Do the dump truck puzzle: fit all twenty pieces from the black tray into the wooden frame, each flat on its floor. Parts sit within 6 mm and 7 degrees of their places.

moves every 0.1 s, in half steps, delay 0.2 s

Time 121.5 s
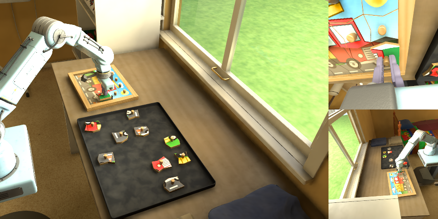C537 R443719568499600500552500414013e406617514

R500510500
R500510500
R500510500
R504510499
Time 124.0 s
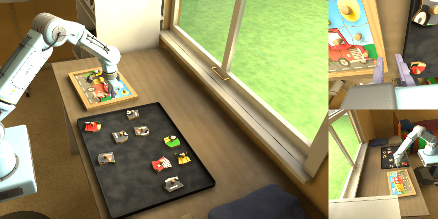C537 R454711554500600501551501414025e410611505

R561500410
R561500408500498500500
R562500406500498500500
R561500408
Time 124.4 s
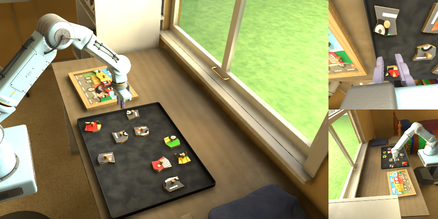C537 R467711534500600500553500415025e418607494

R561500410500498500500
R561498408500498500500
R562500406
R564500407500498500500
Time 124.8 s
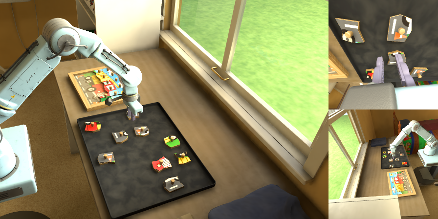C537 R480711513500600500554500416025e426606483

R561500410
R561500408498498499500
R561500408
R561502408
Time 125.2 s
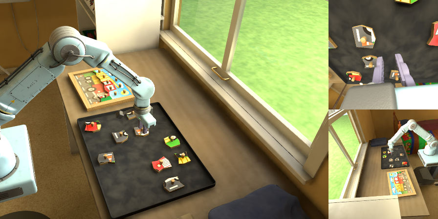C537 R494711493500600500555500416025e434607471

R561506410500498500500
R557514415
R548526429
R536534448
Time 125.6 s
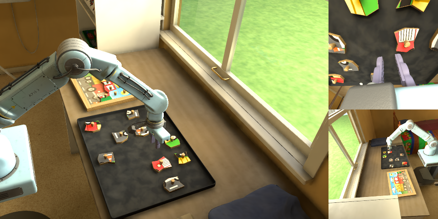C537 R507712473500600500556500417025e441612460

R519534475
R507528490
hold
R500504500
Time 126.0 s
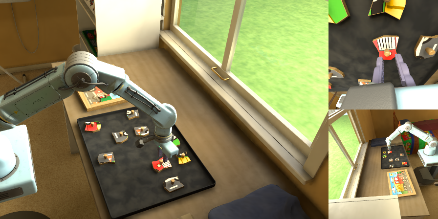C537 R513719464500600500556500417025e447619454

hold
hold
R499504502
R499510504
R499520504503500499500
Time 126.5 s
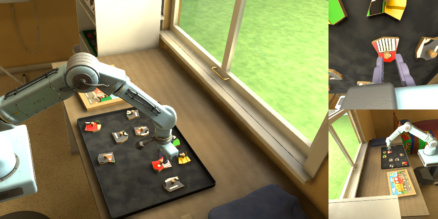C537 R514720463500600500556500417025e448620454

R500524500
R501520496500500500500
R503512497
R503506499
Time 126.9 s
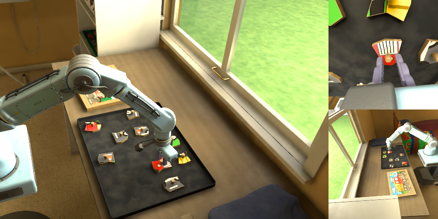C537 R513724464500600501556500417025e449622454

hold
hold
hold
R500500500500500500485
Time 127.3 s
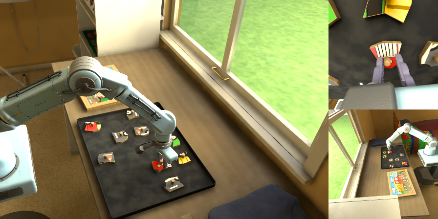C537 R514726464500600500556500417025e450623454

hold
hold
hold
hold
hold
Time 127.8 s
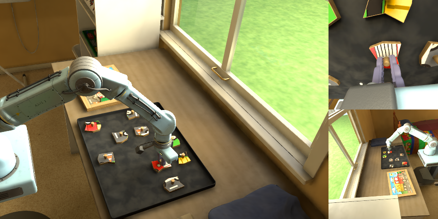C537 R514726464500600500556500417013e450623454

R500500500500500500496
hold
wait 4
R500482500
R497462503
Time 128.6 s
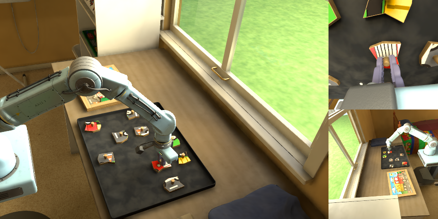C537 R514726464500600500556500417013e450623454

R484444522500504500500
R471438543500512500500
R458450566500522500500
R449470580499532502500
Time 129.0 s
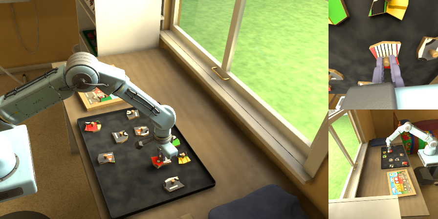C537 R512719465500600500555500417013e447619454

R445488587499536502500
R445496587500536500500
R445500587500536500500
R445500587500536500500
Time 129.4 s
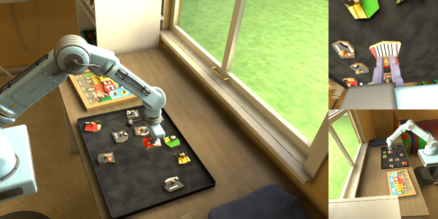C537 R502711482500600500536500407013e438610466

R444500589501538503500
R445500587501538503500
R445502585500536500500
R445500587500536500500
